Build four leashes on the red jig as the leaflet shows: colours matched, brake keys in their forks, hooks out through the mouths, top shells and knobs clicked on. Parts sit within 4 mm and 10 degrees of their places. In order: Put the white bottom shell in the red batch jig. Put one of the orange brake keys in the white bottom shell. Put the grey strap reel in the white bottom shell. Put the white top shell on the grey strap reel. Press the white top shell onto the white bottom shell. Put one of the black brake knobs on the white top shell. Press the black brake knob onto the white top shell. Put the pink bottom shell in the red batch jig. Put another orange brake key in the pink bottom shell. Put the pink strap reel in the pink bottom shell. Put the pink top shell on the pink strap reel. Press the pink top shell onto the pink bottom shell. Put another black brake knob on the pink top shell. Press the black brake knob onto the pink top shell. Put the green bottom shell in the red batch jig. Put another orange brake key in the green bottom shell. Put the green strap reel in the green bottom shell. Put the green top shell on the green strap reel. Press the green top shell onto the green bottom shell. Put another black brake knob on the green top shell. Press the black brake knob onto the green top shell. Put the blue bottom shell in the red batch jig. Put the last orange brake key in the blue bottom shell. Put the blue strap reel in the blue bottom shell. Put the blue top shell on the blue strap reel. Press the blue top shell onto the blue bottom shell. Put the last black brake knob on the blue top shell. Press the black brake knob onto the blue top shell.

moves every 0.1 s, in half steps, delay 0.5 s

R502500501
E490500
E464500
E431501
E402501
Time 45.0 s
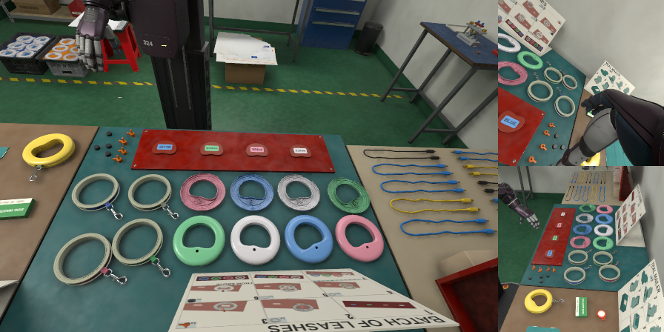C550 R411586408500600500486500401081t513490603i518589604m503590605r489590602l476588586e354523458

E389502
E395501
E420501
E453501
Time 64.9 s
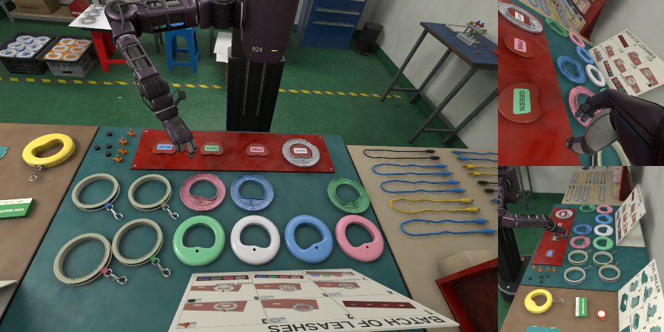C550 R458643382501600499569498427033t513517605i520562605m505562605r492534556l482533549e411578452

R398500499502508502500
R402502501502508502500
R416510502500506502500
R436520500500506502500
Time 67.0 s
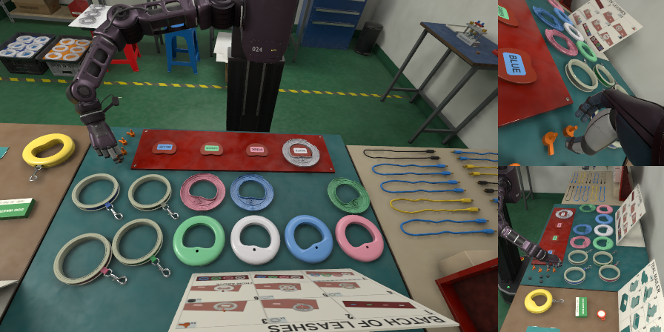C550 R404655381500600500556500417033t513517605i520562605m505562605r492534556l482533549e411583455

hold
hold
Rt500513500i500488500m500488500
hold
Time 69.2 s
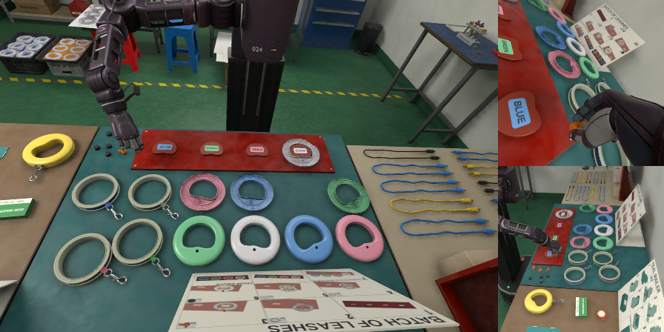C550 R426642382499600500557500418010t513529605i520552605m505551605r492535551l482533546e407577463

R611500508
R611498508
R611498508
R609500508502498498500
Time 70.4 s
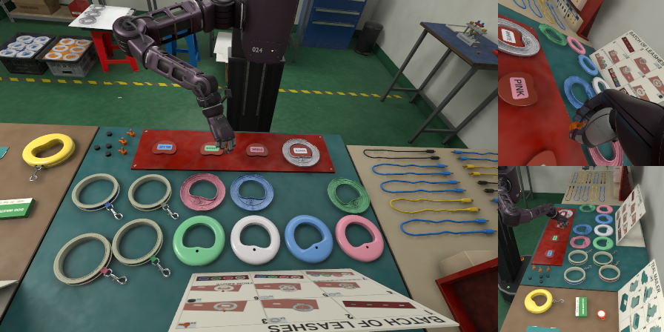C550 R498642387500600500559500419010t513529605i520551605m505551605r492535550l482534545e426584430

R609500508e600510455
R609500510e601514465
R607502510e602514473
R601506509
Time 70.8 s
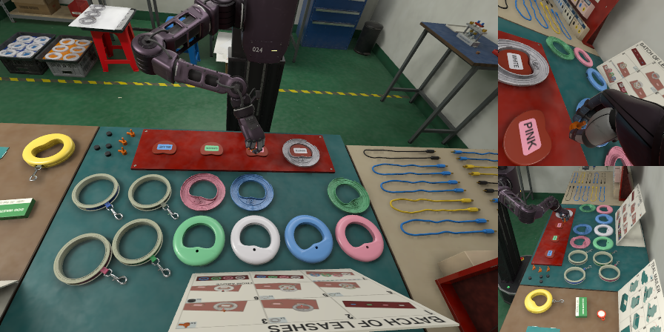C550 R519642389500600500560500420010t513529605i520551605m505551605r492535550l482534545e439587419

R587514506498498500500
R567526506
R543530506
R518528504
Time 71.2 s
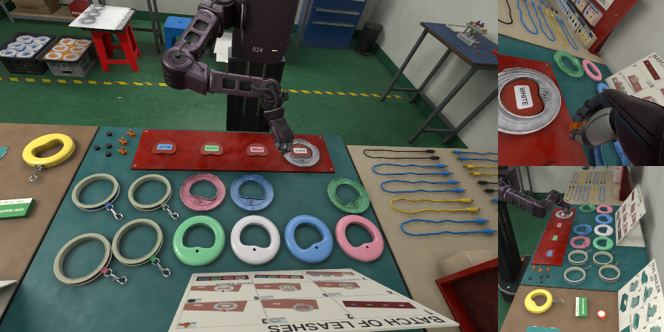C550 R545642391500600500560500420010t513529605i520551605m505551605r492535550l482534545e466591408

R504522502
hold
hold
hold
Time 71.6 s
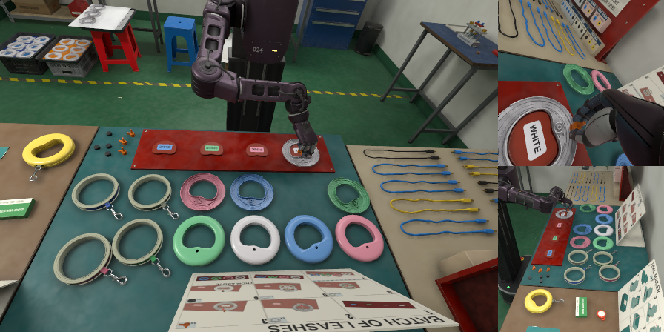C550 R561645392499600500561500421010t513529605i520551605m505551605r492535550l482534545e479594407

R498504504t500506498
R496510504500500498500
R496512504
R498512502
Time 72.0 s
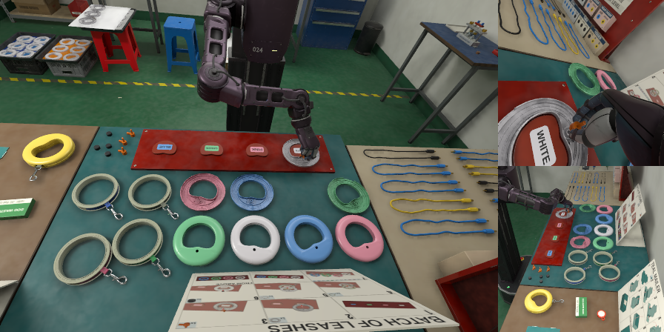C550 R563650392500600500561500421010t513529605i520551605m505551605r492535550l482534545e481597408

R500510500
R502506500
R502502502
hold
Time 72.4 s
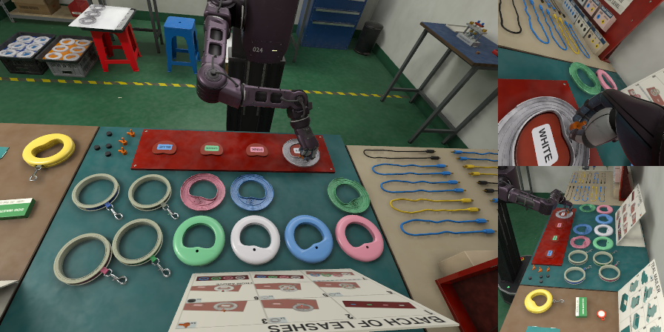C550 R563651392501600500561499421010t513529605i520551605m505551605r492535550l482534545e480598408

hold
hold
hold
R500500504
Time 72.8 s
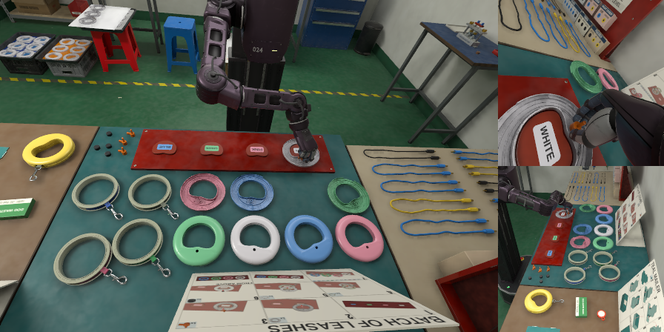C550 R563653392501600500561499421010t513529605i520551605m505551605r492535550l482534545e480600409

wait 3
Rt500503499i500498499m500499499
Rt500499500i500499500m500499500
Rt500498500i500502500m500502500
Rt500496500i500505500m500505500
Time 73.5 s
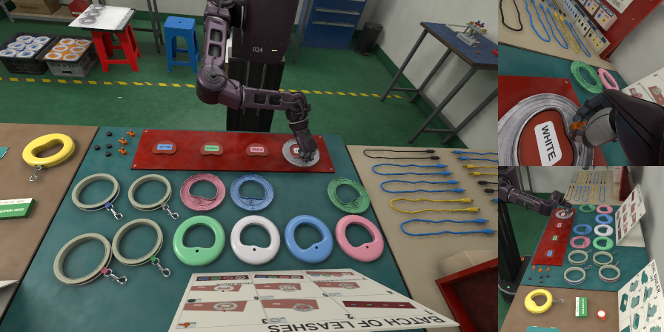C550 R563653392501600500561499421010t513529605i520551605m505551605r492535550l482534545e480600409

Rt500491500i500510500m500510500r500500501l500500501
Ri500507500m500507500
Rt500494500r500500503l500500502
Rt500498500
hold
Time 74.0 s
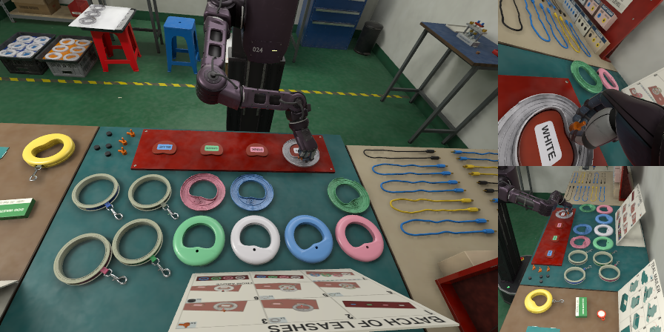C550 R562653392501600500561499421012t512527605i520552605m505551605r492535550l482534545e480600409

Rr500500502l500500501
Rl500500501
Rl500500501
R500490502r500499501l500500501e502488496
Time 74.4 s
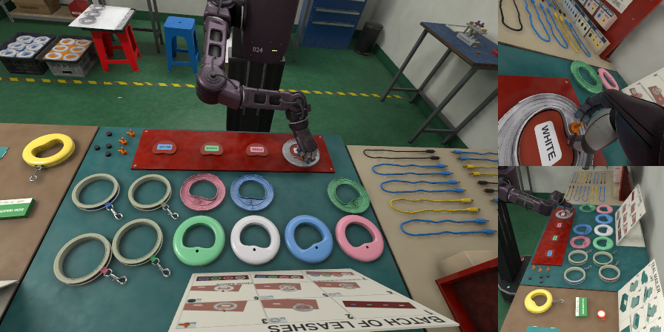C550 R562653392501600500561499421028t512519605i520560605m506559605r492535551l482534546e480600409

R500476502
R490462497500502502500
R471456493500506500500r500499501l501499502
R445462489500512500500
R418478483500520500500e432468500
R402490479502524500500e422462505
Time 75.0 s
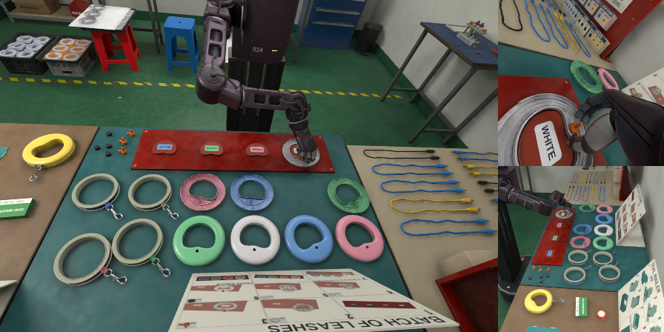C550 R562653393501600500561499421028t512519605i520560605m506560605r492535554l482534548e480599408

R400496477502524502500e419474513
R398498477500524502500e420484521
R398500477500522500500
R398500477500522500500
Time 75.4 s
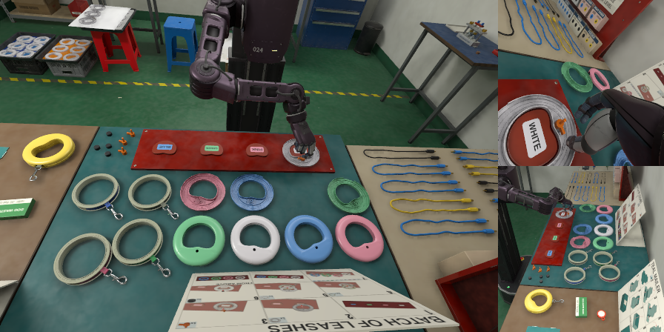C550 R556644391501600499557499418028t512519605i520560605m506560605r492534555l482533550e474594407

R398500477500524502500
R400498477500524502500e431484538
R400500477500524502500
R398500477500524500500
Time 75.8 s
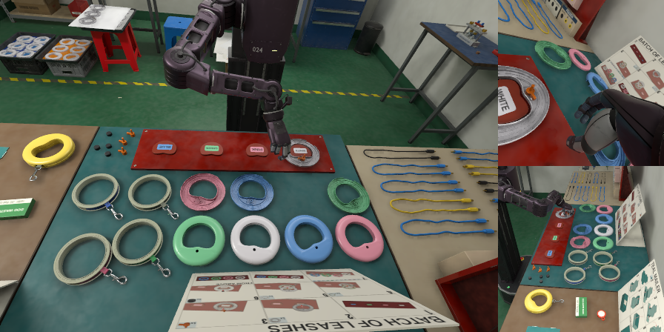C550 R531643385501600500540499408028t512519605i520560605m506560605r492533556l482533550e452588412

R398500477500524500500
R398498477500524502500
R398498477500524502500
R398500477500524500500
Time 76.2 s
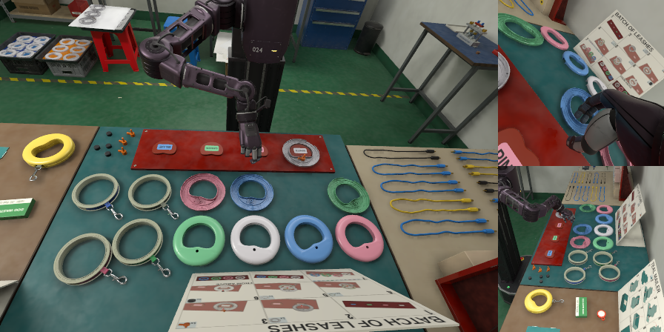C550 R512643380501600500526500403028t512519605i520560605m506560605r492533556l482533550e440586418

R398500477500524500500
R398500477500524502500
R398500477500524502500
R402502477500524500500
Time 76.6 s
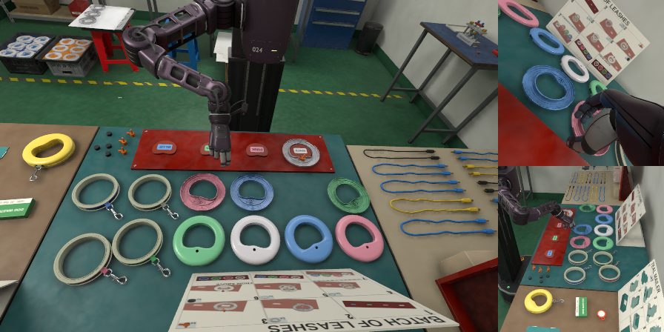C550 R487643374500600500506500400028t512519605i520560605m506560605r492533556l482533550e425584431

R406508478500522500500
R420518483500518502500e491496513
R439528487498514502500
R461530491498510500500
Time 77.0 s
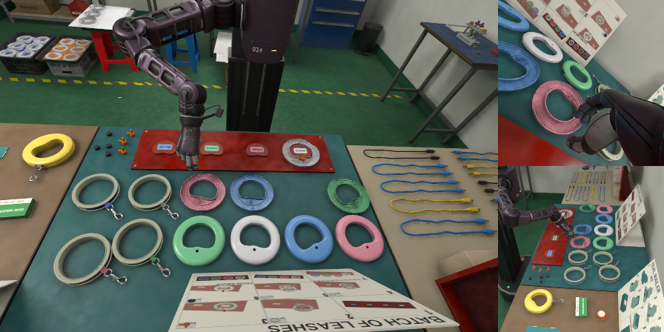C550 R467643370501600500491500400028t512519605i520560605m506560605r492533556l482533550e420583437

R482528496
R496518500
R502508502
hold
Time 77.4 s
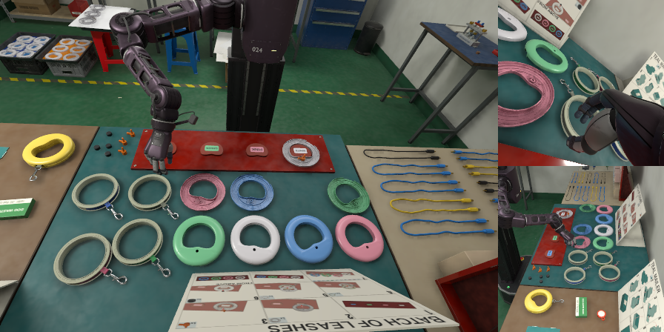C550 R447646365501600501475501403028t512519605i520560605m506560605r492533556l482533550e416582442

hold
hold
hold
R502498500
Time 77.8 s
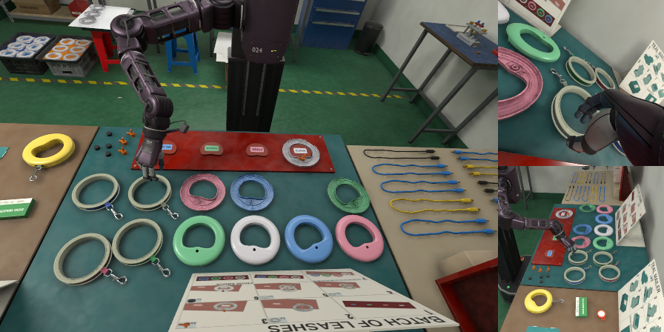C550 R441652364501600500471501404028t512519605i520560605m506560605r492533556l482533550e417584442

hold
hold
R502498500
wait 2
R502502504500502502500
R503508506
R500516504
R500518502
R502516502
R502512502
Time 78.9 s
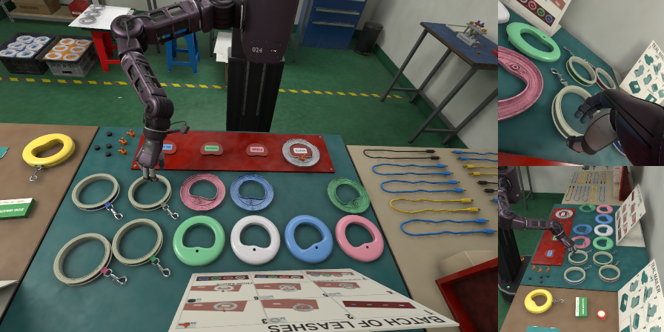C550 R441652364501600500471500404028t512519605i520560605m506560605r492533556l482533550e417584442

hold
hold
hold
Rt500506500i500495500m500495500
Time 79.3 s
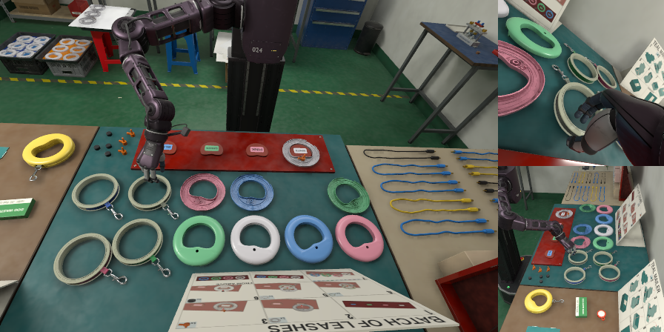C550 R441655364500600500470500405028t512519605i520560605m506560605r492533556l482533550e417586441

hold
Rt500506500i500495500m500495500
Rt500505500i500495500m500495500
Rt500505500i500495500m500495500
Rt500505500i500495500m500495500
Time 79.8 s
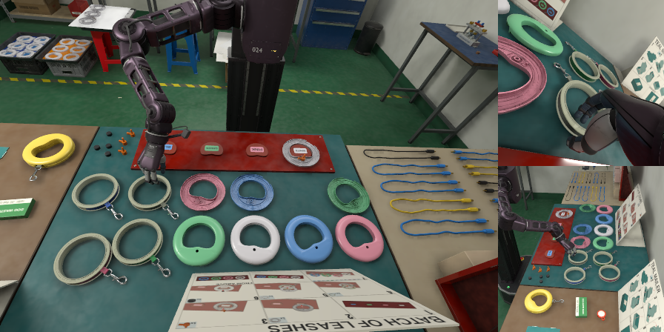C550 R441656364500600500470500405028t512519605i520560605m506560605r492533556l482533550e417586441

Rt500506500i500494500m500495500
Rt500506500i500494500m500495500
Rt500502499i500498499m500499499
Rt501507497i499497498m499497498r500500499l500500499
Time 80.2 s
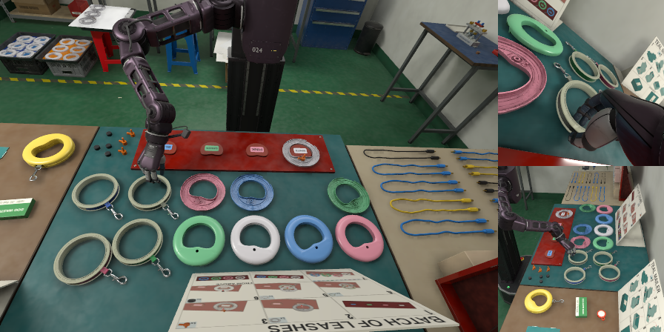C550 R441656364500600500470500405015t512526605i520553605m506553605r492533556l482533550e417586441

Rt501512495i499496497m499496497r500500498l500500498
Rt501513495i499495498r500500497
R502490500t501512496m500495498l501500498
R502474500r500500498l501500498
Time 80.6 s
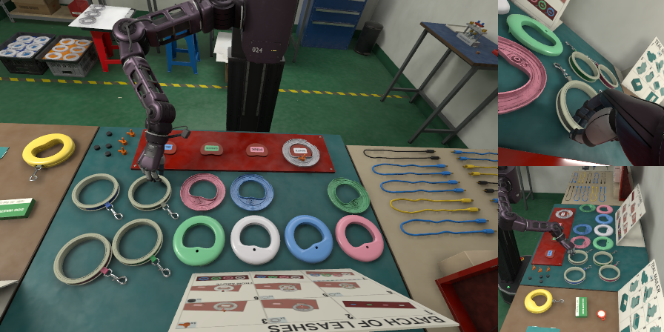C550 R441656364500600500470500405008t512529606i520549606m506549606r492533556l482533550e417586441

R502454502r500500498
R502434502t501510497r500500498l500500498
R508416501500498500500
R518406502500494500500i498494498m499493497r500500498l500500498
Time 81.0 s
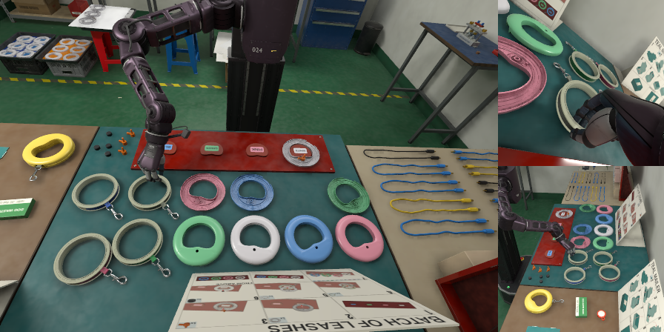C550 R441656364500600500470500405007t512530604i520549605m505549605r492533554l482533549e417586441

R541418506498486502500e494468505
R571446512498474502500r500500498l500500498
R592474514498466500500
R600492515498464500500
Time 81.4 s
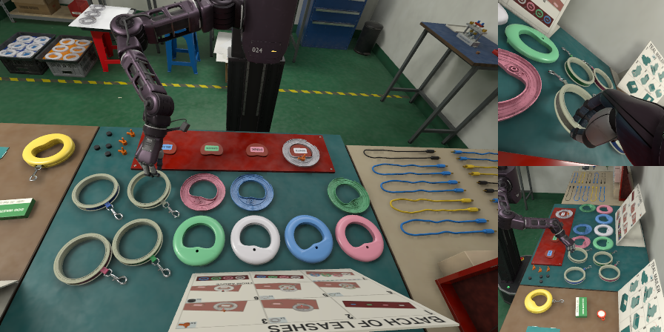C550 R442645364500600500470500405006t512531604i520550605m506550606r492533551l483533546e415581444

R600498517496462500500m500494497r500501499l500501499
R598498521496462498500
R594498524498464498500e518502474
R595500526498464498500e520500472
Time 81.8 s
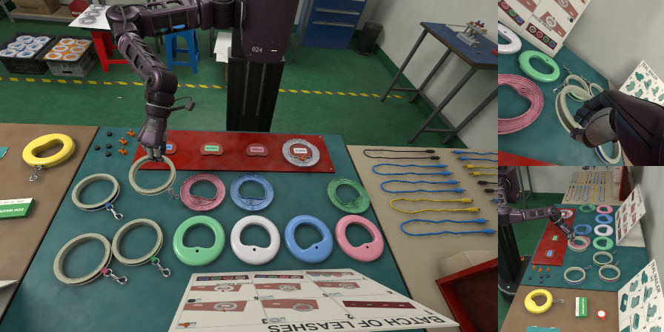C550 R452631366499600499483499401006t512531604i519550605m505549606r492533549l482533544e416577442

R595500528498464498500r499501499l500501499e523502470
R593500532498464498500e525504470
R591498534498462498500
R589498534496462498500
